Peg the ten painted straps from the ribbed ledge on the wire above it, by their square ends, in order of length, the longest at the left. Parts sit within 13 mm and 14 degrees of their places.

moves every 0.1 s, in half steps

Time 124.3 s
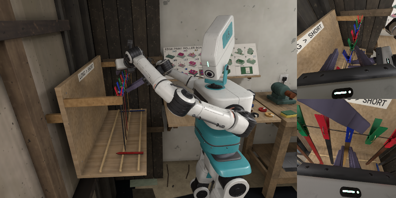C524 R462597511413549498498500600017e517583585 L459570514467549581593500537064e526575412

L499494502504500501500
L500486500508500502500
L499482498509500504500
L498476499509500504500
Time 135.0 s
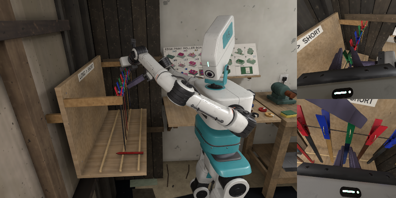C524 R461597527413550498497500600017e523592598 L458570531458547578587498549029e527570424

L499502498
hold
L501502498
R498500499 L497500497
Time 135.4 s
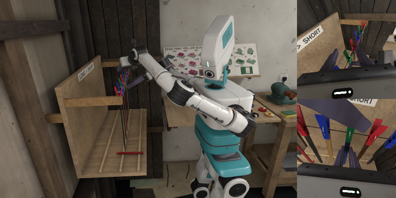C524 R461597527413549498498500600017e523592598 L458570531458547577588500548064e527570423

hold
hold
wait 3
R500500500501500498517 L500496500502500501500
L500490500504500501500
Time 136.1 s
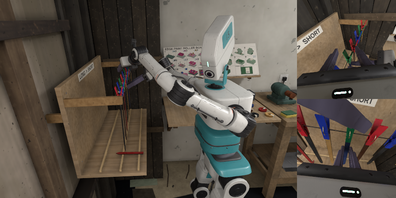C524 R461597527413550498498500600017e523592598 L458570531458547578588500548064e527569423

L500482500507500504500
L500476500511500507500
L498470499514498508500
R502500499 L497466497514498508500
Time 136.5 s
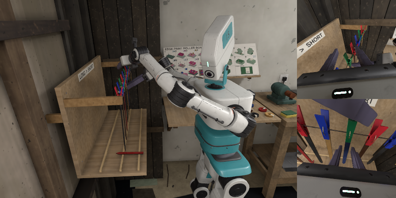C524 R461597527413550498497500600034e523592598 L458565531455539581587500549064e527570420

R514504502502498501500 L496468493513496507500
R531510502506492500500 L493472488511492505500
R543532495525474500500 L491478481507488504500
R545558485546456500500 L488484474503486503500
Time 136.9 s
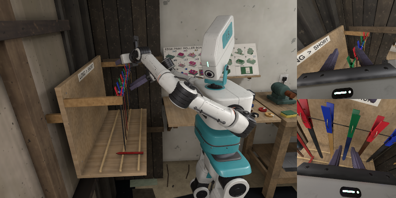C524 R467600527414550494488491599034e526593601 L456559528449530581584500554064e529568416

R536570466558442499500 L485490471502484501500
R522572446565434498500 L483496471500484500500
R514568431568432499500 L483498469498484499500
R510564424568432501500 L483498469499484498500
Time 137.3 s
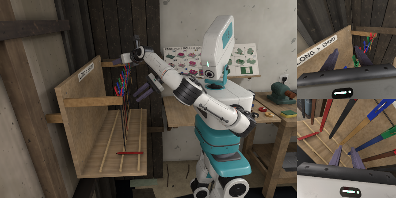C524 R473615516420557480447449568034e526597602 L453558522440530574577500563064e533564413

R508564422566434501500 L485498469499484498500
R506564421566434499500e458486448 L485500469499482498500
R504564420566434499500e456482439 L485502469499482498500
R502566422564434500500e456486424 L485500471496484499500
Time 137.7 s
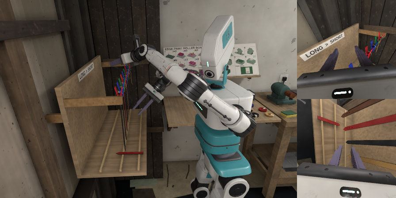C524 R474630498432569475428431503034e516595590 L450557515431532565569499573064e536559412

R501568424564434500500 L486500474496486499500
R500570428564434500500 L489500479499488498500
R502570430564434500500 L493500486500492500500
R500570430566432501500 L496500493500496500500
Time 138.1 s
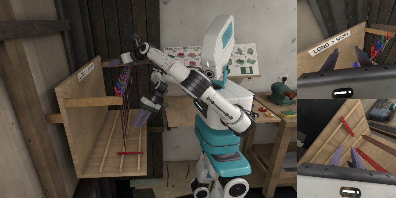C524 R474645482444581481443446438034e507592570 L447557510426533558562500579064e539557412

R497568431566434501500
R494564434562436500500 L501500498
R494554443554444500500
R494544451543454501500 L500500500
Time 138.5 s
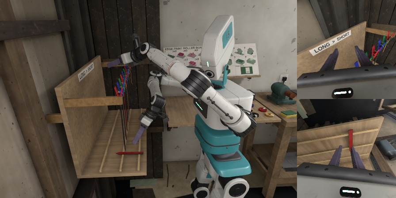C524 R473659468450587496482486403034e504592545 L447557510426533558561500579064e539557412

R494534467529470501500
R492524481514484502500
R496512493504492501500
hold
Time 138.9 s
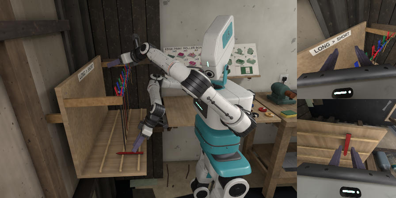C524 R471665463450586501498500400034e504594536 L447557510426533558562500579064e539557412

R500500500500500500500
hold
hold
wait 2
R502498501
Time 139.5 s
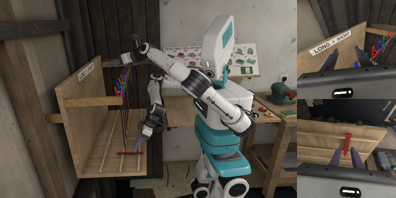C524 R471665463450586501498500400034e504594536 L447557510426533558562500579064e539557412

hold
R502498501
hold
hold
hold
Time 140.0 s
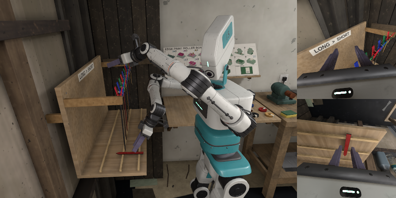C524 R472665463450586501498500400034e504593536 L447557510426533558562500579064e539557412

R496508501
R492516500
R488528499
R486534498
